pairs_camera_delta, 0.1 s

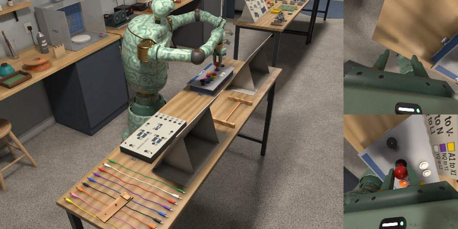R 308 -341 2140, 5 82 57, 67 39 -63, 34. L 347 -469 2339, 4 83 56, -24 55 -80, 60. Base. Camera 1035, -5 -83 -56

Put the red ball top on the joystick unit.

R: position x=+0 y=+2 z=+1 rotation rx=-0.9 ry=-15.1 rz=-10.2 grip=+15 | L: position x=+0 y=+0 z=+0 rotation rx=-0.1 ry=+0.0 rz=+0.0 | base forward=+0 left=+0 turn_left=+0.0
